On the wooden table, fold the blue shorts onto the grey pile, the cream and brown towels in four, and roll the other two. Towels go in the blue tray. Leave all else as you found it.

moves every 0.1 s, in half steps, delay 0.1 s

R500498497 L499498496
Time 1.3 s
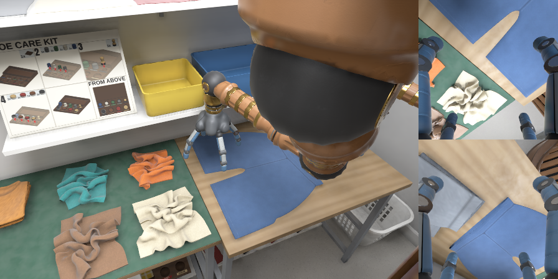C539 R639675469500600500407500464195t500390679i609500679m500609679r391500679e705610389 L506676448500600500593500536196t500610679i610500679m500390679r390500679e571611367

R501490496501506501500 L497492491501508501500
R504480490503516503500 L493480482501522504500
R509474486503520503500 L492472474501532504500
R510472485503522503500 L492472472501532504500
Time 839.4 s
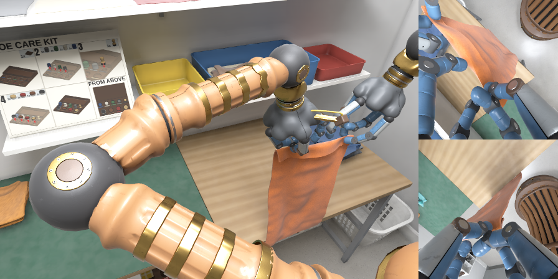C539 R601622404464593500533513406001t500497674i480500642m499517679r438500679e730570407 L560622390528593523533513406002t500503674i562500679m501481678r521500642e462567306

hold
hold
hold
hold
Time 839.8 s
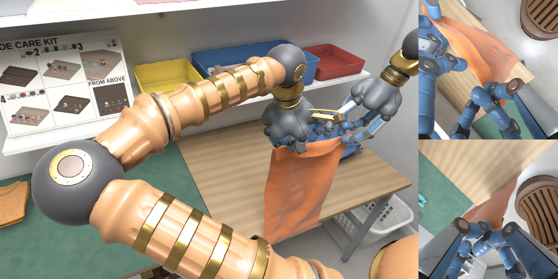C539 R601622405464593499533512406001t500497674i480500642m499517679r438500679e730570407 L560623391528593522533512406002t500503674i562500679m501481678r521500642e462567306

R491514520503500500500 L491514520503500500500
R483528539504500501500 L483528539504500501500
R480534548506500503500e486522514 L480532545506500503500
R481532544506500503500e484518513 L481530544506498503500
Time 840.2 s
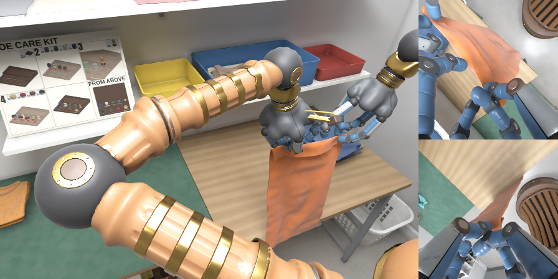C539 R599625409463593501533514407001t500497674i480500642m499517679r438500679e728573408 L558626395528593524533514407002t500503674i562500679m501481678r521500642e462570308

R484530541507500502500e483520514 L483528539507498502500
R484532541508500503500e484522513 L484530538507500502500
R484534538508500503500e489522511 L484534538508500503500
R487538535508500503500e489526511 L487538535508500503500
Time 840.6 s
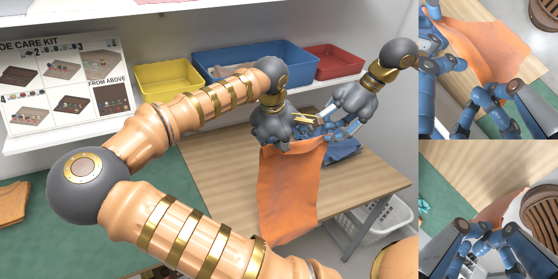C539 R594633420462592505533518408001t500497674i480500642m499517678r438500679e725577411 L554633405527592528533518407002t500503674i562500679m501481678r521500642e462574311

R488540534508500503500e491532511 L488540534508498503500
R488542534508500503500e490526510 L488540534508498503500
R490542535508500503500 L488540534508500503500
R488540534507500504500 L487540532508500503500e504526518
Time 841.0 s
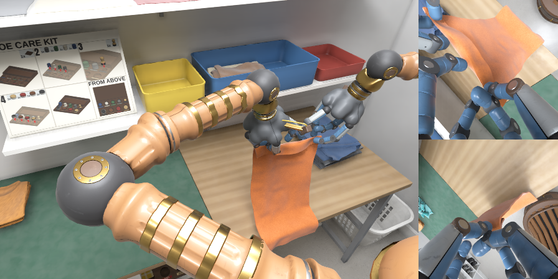C539 R591643429461591509533524409001t500497674i480500642m499517678r438500679e723582413 L550642414525591533533524409002t500503674i562500679m501481678r521500642e462580314

R488540534507502504500 L487540532508500503500e504520516
R490540532508502503500 L488540534508500503500
R490540532508500503500 L488540534508500503500
R488540534508500503500 L488540534508498503500
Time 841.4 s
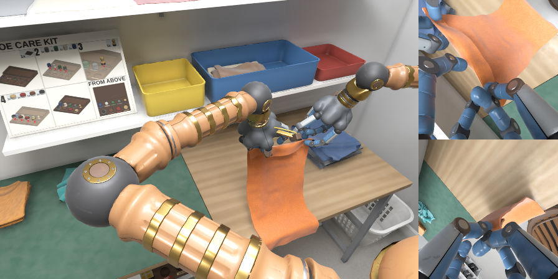C539 R588652437459590514532529410001t500496674i480500642m499517678r438500679e721589415 L547652422523590537532529410002t500503674i562500679m501481678r521500642e462585317

R487542535508500503500e486528508 L488542534508498503500
R488544537510500504500e487528507 L487544535510500504500
R488544537511500503500m501486493 L485544537510500504500
R485544537511502503500 L487546538511500503500
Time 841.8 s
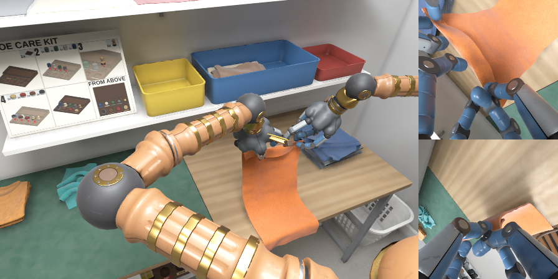C539 R585662446457588519532535412001t500496674i480500642m499517678r438500679e719595416 L544662431521588543532535412002t500503674i562500679m500481678r521500642e463592320

R487546538510502504500e487522507 L487546538511500503500e507536516
R487546538511500506500m501486492 L487544538510500504500
R488544537513500504500e487550504 L485544537510498504500
R488544537511500503500e484554504 L488544537511498503500
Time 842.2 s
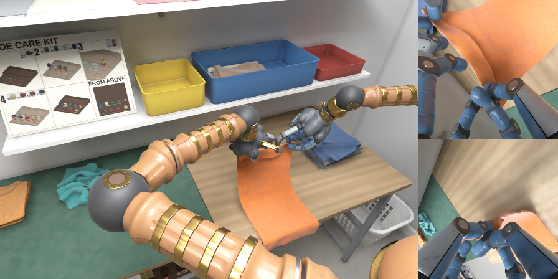C539 R582673455454585526531542415001t500496674i480500642m499517679r438500679e716600418 L541673440519585549530542415002t500502674i562500679m500481679r521500642e464599324

R487544538510500504500e482544504 L488544537511500503500
R487544538510502504500 L487544538511500503500
R487546538510502504500 L485544539511500503500
R484540541511500506500 L485540542511500503500e514536517
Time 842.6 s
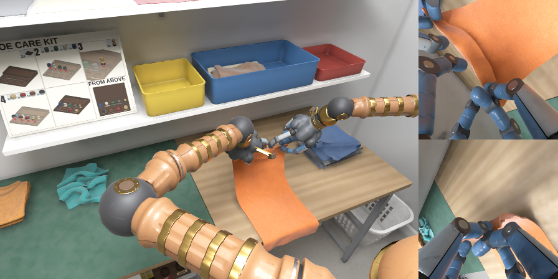C539 R578683464452582532530549418001t500496674i480500642m499517678r438500679e713610418 L537683450517582555529549418002t500502674i562500679m500481679r521500642e466608326

R485540542511500503500 L485540542510500504500e517534520
R487540544511500503500 L484540544510498504500e520536523
R485540545511500506500 L484540544511498503500
R485540542511502506500 L484538544513500504500
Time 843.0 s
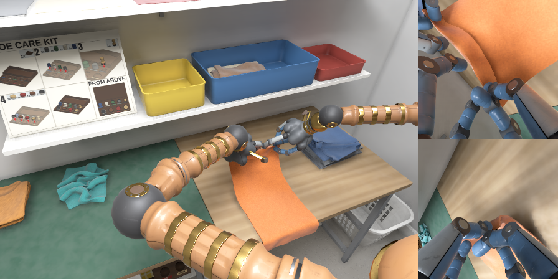C539 R575693475450578537529556422001t500496674i480500642m499517678r438500679e708618419 L534693460515578560528555422002t500502674i562500679m500481679r521500642e469615330

R485540542511502503500 L484540541513500504500
R485538545511500503500 L484538544511498503500e524538522
R482532548510500504500 L482532548508498503500
R484526552507502504500 L482526551508500503500
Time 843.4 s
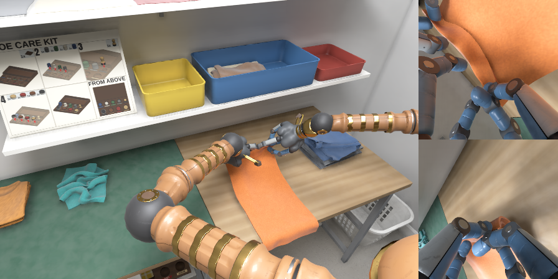C539 R571702485448574543527562426001t500496675i480500642m499516678r438500679e703626419 L530702470513574567527562426002t500502673i562500679m500481679r521500642e473624334

R481524552506500503500 L482524554507500502500
R482524554507500502500 L480522553507498502500e535514539
R482522554508502503500 L481522552507498502500
R482520548507502504500 L482520548506500503500
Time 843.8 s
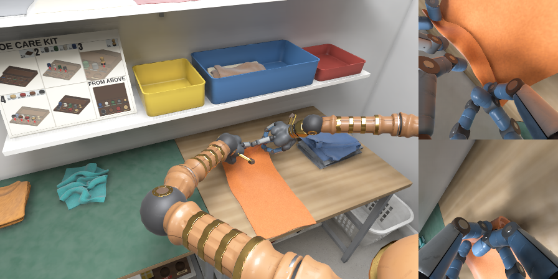C539 R566708498447571546526566429001t500496675i480500642m499516678r438500679e694629419 L525709483512571570526566429002t500502673i562500679m500481679r521500642e480628340

R491512528 L488510528504500501500
hold
hold
hold
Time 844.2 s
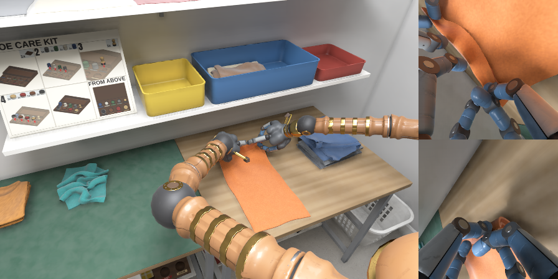C539 R564712505446569548525568431001t500496675i480500642m499516678r438500679e689632420 L522712490511569572525568431002t500502673i562500679m500481679r521500642e484630344

L501498499
hold
hold
R499498499 L503498500
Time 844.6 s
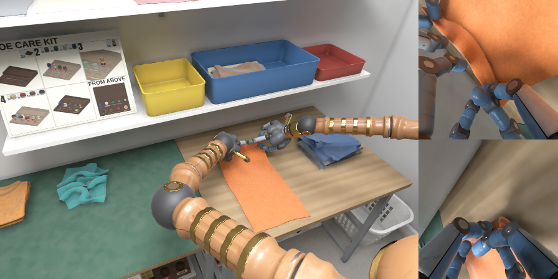C539 R564712505446569549525568431001t500496675i480500642m499516678r438500679e689632419 L523711490511569572525568431002t500502673i562500679m500481679r521500642e484630344

hold
hold
hold
R497502511503500500500 L498504507501500501500
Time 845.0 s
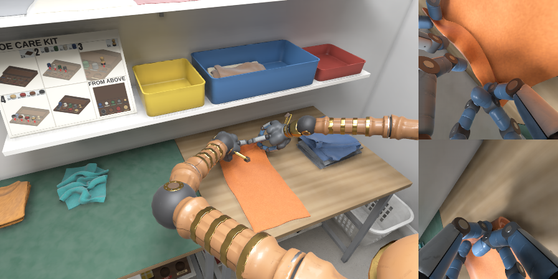C539 R564712505446569549525568431001t500496675i480500642m499516678r438500679e688632419 L523711490511569572525568431002t500502673i562500679m500481679r521500642e484630345

R491506525 L496512518503500503500
R490508530503500500500 L493516524504500501500
R491508531504500501500 L491516523
R488506528 L493514521503500500500
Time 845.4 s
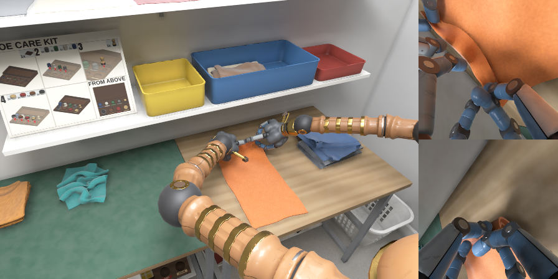C539 R562713511446568550525569432001t500496675i480500642m499516678r438500679e683632420 L521715495510568573524569432002t500502673i562500679m500481679r521500642e487632347

R491504528504500501500 L494512520504500501500e531506526
R491504525 L493510521
R494506523 L493506521503498503500
R493506521504502501500 L493506521
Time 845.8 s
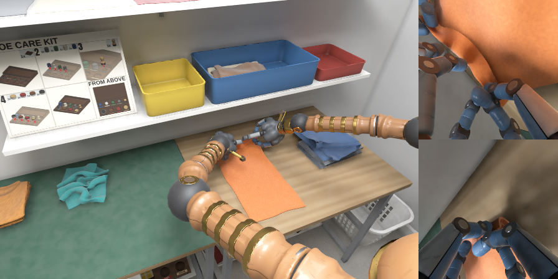C539 R559715518445566550524571434001t500496675i480500642m499516678r438500679e676632420 L519718501510566574524571434002t500502673i562500679m500481679r521500642e492632351

R493506518 L494506520503500500500
R500508500504500501500 L500506503504500501500
R507508482504500501500e504508499 L507508482504500501500
R510506470504500501500 L510506470504500501500e489514486
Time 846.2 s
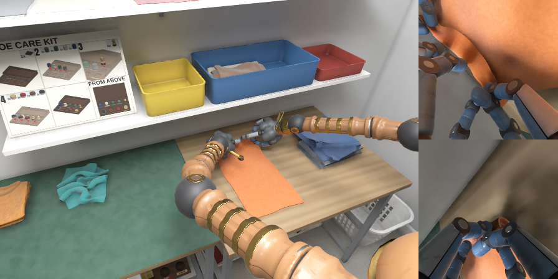C539 R558718520444565552523573435001t500496675i480500642m499516678r438500679e672634419 L518720504509565576523572435002t500502673i562500679m500481679r521500642e496634354

R510504468 L512504466
R510506465503500500500 L512506466503500500500
R512504469 L513508470503500500500
R507504479 L509504480
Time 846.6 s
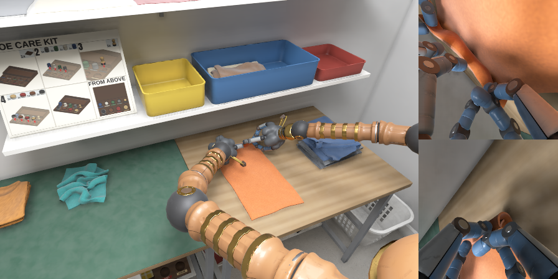C539 R560719514444563554523574437001t500496675i480500642m499516678r438500679e679637418 L520721497509563577523574437002t500502673i562500679m500481679r521500642e491638348

hold
hold
hold
hold
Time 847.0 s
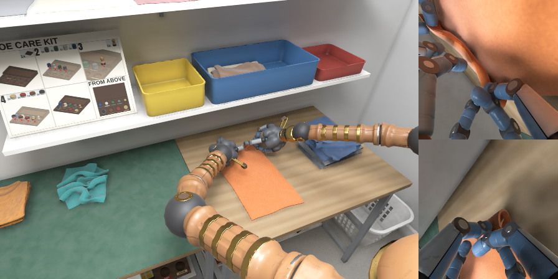C539 R561719513444563554523574437001t500496675i480500642m499516678r438500679e681639418 L521722496509563577523574437002t500502673i562500679m500481679r521500642e490641346

hold
R501496496 L501496496
R500496494 L503496494
R500496494
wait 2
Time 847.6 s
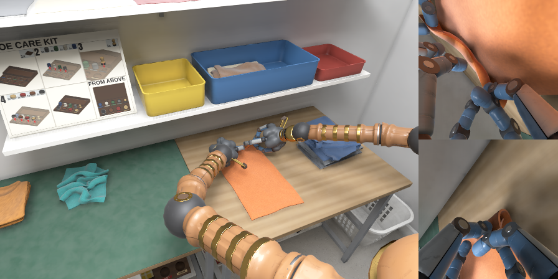C539 R561719513444563554523574437001t500496675i480500642m499516678r438500679e681639418 L521721495509563577523574437002t500502673i562500679m500481679r521500642e490641345

R506510486497500500500 L506508486497500500500
R509518477493500498500 L509518477493500498500
R506512483 L507514482
R504502493
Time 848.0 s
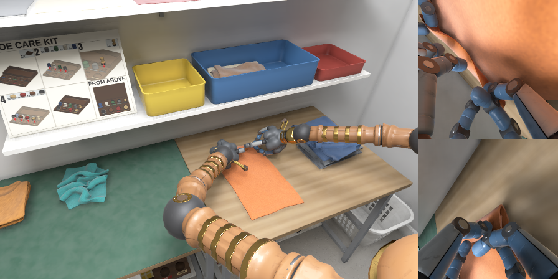C539 R562721510445565552524572435001t500496675i480500642m499516678r438500679e682639418 L522724493509565575523572435002t500502673i562500679m500481679r521500642e489641345

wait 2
R500498497
Rt500505496m501492496
Rt500491500m501501501
Rt500491500
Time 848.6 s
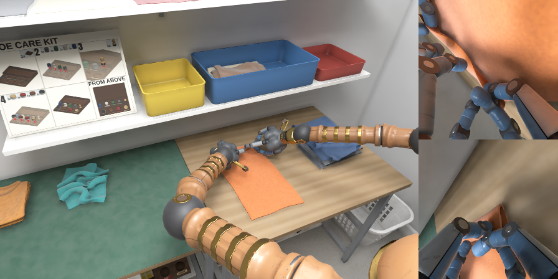C539 R562722510445565552524572435001t500496675i480500642m499516678r438500679e682639418 L522724493509565575523572435002t500502673i562500679m500481679r521500642e489641345

Rt500489502
Rt500484504
Rt500486504
hold
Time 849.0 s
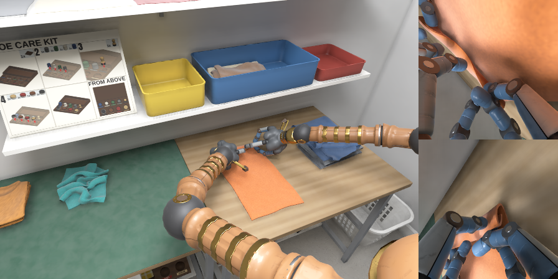C539 R562722510445565552524572435015t500482676i480500642m500517679r438500679e682639418 L522724493509565575523572435002t500502673i562500679m500481679r521500642e489641345

hold
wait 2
Lt500511504m500496499
Lt500513505m500493500
hold
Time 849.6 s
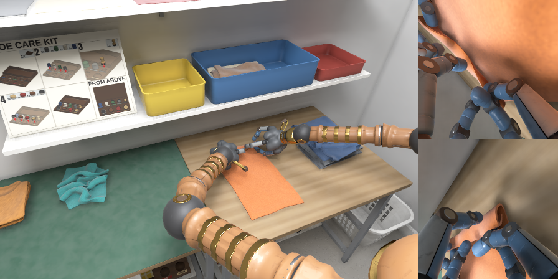C539 R562722510445565552524572435024t500473679i480500642m500517679r438500679e682639418 L522724493509565575523572435003t500503673i562500679m500481679r521500642e489641345

Lt500505503m500492500
Lm500492500
hold
Lm500496501
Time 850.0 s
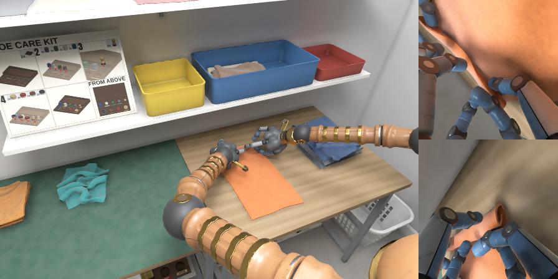C539 R562722510445565552524572435024t500473679i480500642m500517679r438500679e682639418 L522724493509565575523572435022t500514678i562500679m500472678r521500642e489641345

hold
hold
hold
R507494482 L503484486
R510488468 L505472479
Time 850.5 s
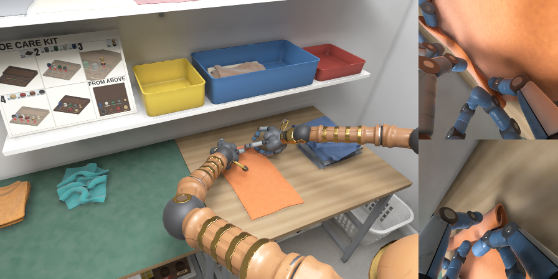C539 R562722509445565552524572435024t500473679i480500642m500517679r438500679e682639418 L522724492509565575523572435026t500514679i562500679m500468679r521500642e489641345

R506478475 L504466484e489480500
R500470492 L504466496
R497468500 L501468501
R496468504 L500470506
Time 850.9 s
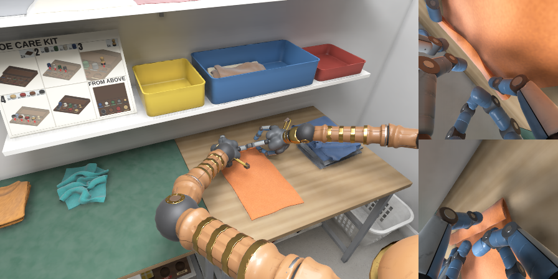C539 R563717506445565552524572435024t500473679i480500642m500517679r438500679e688639417 L523717490509565575523572435027t500514679i562500679m500468679r521500642e485638342

R490474518 L495476521
R483484534 L491484537
R481488544 L488488545
R481490544 L488490545e542474549
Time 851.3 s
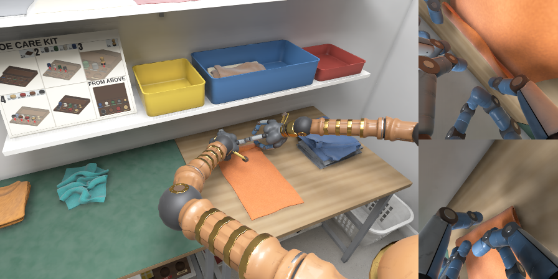C539 R560712512445565552524572435024t500473679i480500642m500517679r438500679e683634419 L521713497509565575523572435027t500514679i562500679m500468679r521500642e487634346

R484492538 L490492541
R488494534 L488492537
R490498532 L490498532
R487498532 L491498534
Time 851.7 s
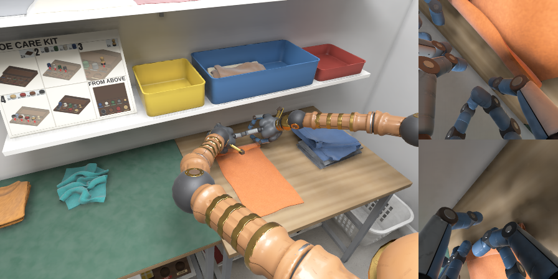C539 R556712521444565551524572435024t500473679i480500642m500517679r438500679e672630420 L518712507509565575523572435027t500514679i562500679m500468679r521500642e495629355

R484500532 L491500534
R487500530 L491500531
R494500514 L496500516
hold
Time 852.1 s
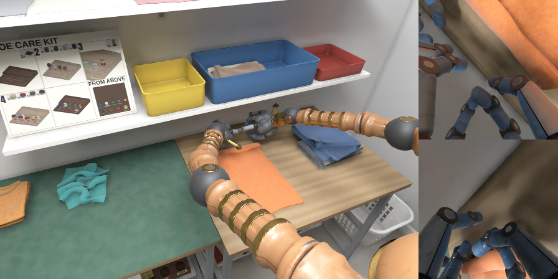C539 R553712529444565551524572434024t500473679i480500642m500517679r438500679e660632418 L516713515510565575523572434027t500514679i562500679m500468679r521500642e504632361

R503494494
hold
hold
hold
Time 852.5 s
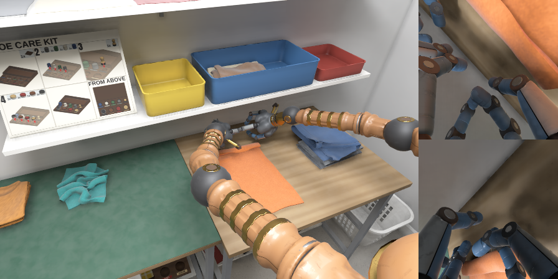C539 R553712529445565552524572435024t500473679i480500642m500517679r438500679e659633418 L515712515509565575523572435027t500514679i562500679m500468679r521500642e505632362

hold
R503496492
hold
hold
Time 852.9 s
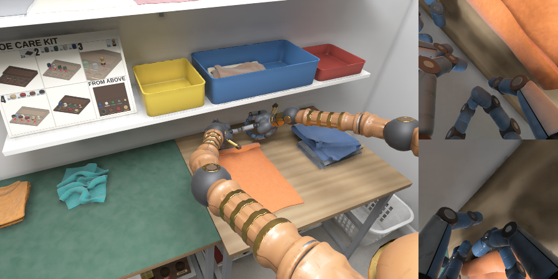C539 R553712529445565552524572435024t500473679i480500642m500517679r438500679e659633418 L515713515509565575523572435027t500514679i562500679m500468679r521500642e505632362

hold
R503508492 L503508492
R503522492499500499500 L503522492499500499500
R503526492 L504526493
R502522493499500499500 L504524493497500500500
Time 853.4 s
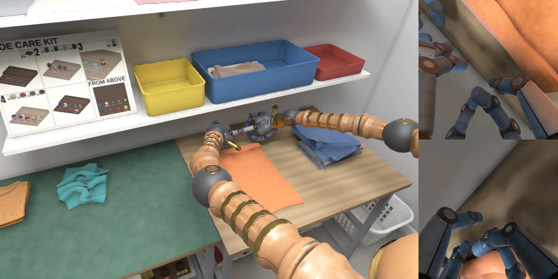C539 R553715529445566551524571434024t500473679i480500642m500517679r438500679e658635417 L515715514510566575524572434027t500514679i562500679m500468679r521500642e507634362

R503512492 L503512492
hold
L503494494
R502494493
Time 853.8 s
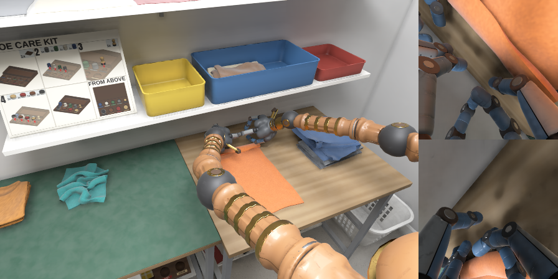C539 R553719529445567551525571434024t500473679i480500642m500517679r438500679e655637416 L516719514510567574524571433027t500514679i562500679m500468679r521500642e509637362

hold
L504496493
R506494486 L506494486e499494499
R509492475 L509492477
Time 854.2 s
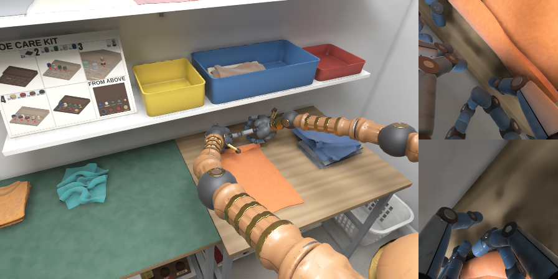C539 R553719529445567551525571434024t500473679i480500642m500517679r438500679e655637416 L516719514510567574524571433027t500514679i562500679m500468679r521500642e509637363

R512492472e524488507 L510492473
R509494472 L512494472
R507494473 L509496472
R509498472499500501500 L509498472
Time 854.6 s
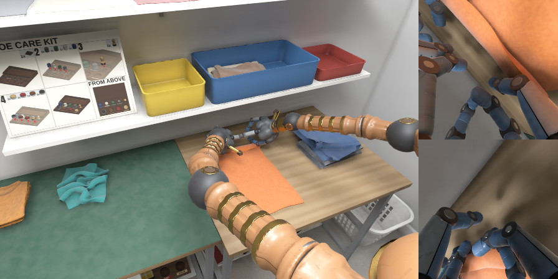C539 R555718525445566551524571434024t500473679i480500642m500517679r438500679e662633418 L517719510510566574524571434027t500514679i562500679m500468679r521500642e503633360

R509496472 L510496473
R510496470 L510496473e487494493
R510496473e514496503 L510496473e489494494
R510498473 L512496475e492502494
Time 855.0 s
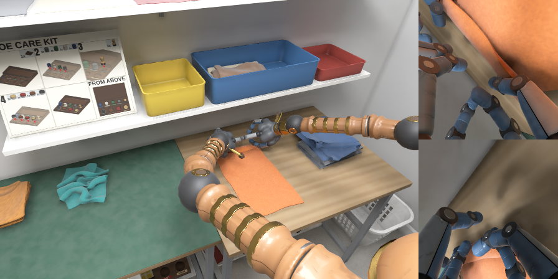C539 R557719520445566551524571434024t500473679i480500642m500517679r438500679e669633420 L519719505510566574524571434027t500514679i562500679m500468679r521500642e497631357

R507498473 L513498473e492506491
R507500473 L509500475e493506493
R506498483 L506500483e500504497
Le507502504
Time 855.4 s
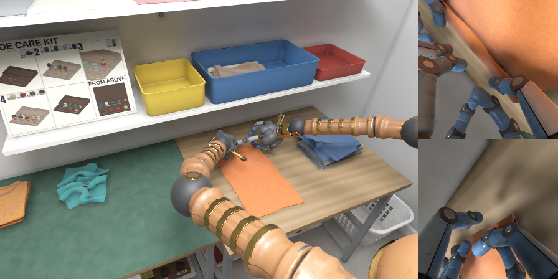C539 R558719515445566551524571434024t500473679i480500642m500517679r438500679e675632420 L521719500509566574524571433027t500514679i562500679m500468679r521500642e493631353

hold
R501498496
hold
hold
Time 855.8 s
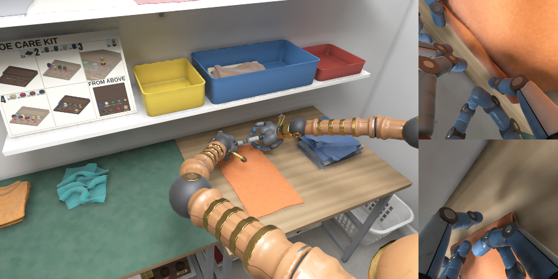C539 R558719514445566551524571434024t500473679i480500642m500517679r438500679e675632420 L521719500510567574524571433027t500514679i562500679m500468679r521500642e493631353

hold
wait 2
R511470486t500491500i547500535m500519500r526500500 L503468480t500518500i470500500r454500534
R520444472t500486500i553500535m500524500r521500500 L505442465t500519500i475500500m500495500r447500535
R523452461494504500500t500482500i555500528m500527500r511500499 L508450456497508508500t500520499i486500500m500489500r446500529e469460483
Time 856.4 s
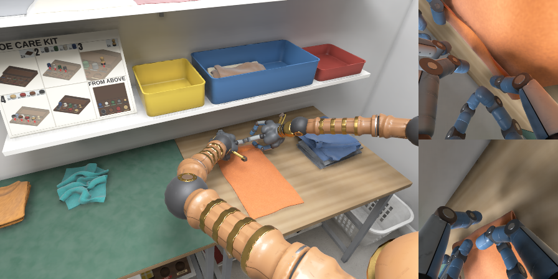C539 R560714513445566551524571434037t500468679i498500661m500525679r449500680e678631420 L521715498509566574524571434036t500523679i550500680m500468679r502500661e491630351

R518476455487506498500t500483500i541500510m500522500r494500499 L513476456494518517500t500521500i505500499m500484500r461500510e483452497
R517490458487508498500i526500504 L513490459494522520500t500519500i512500500m500484500r474500504e490454504
R516492459487508498500t500494500 L513492459491524520500e491454503
R517492458484508498500 L515488458491522520500t500506500e494452506
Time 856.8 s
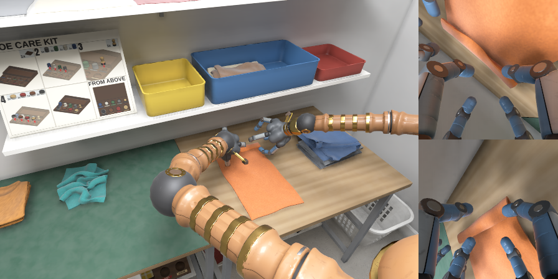C539 R564710504448570549521566427081t500449679i549500679m500550679r449500679e687627421 L523709489510570571506570429078t500549679i549500679m500452679r452500679e484621347

R516488456484508498500 L516486456491522520500
R516486456487508498500 L515488455491522520500
R517488458487508498500 L513488456491522520500
R517488458486508500500 L513488456491522520500
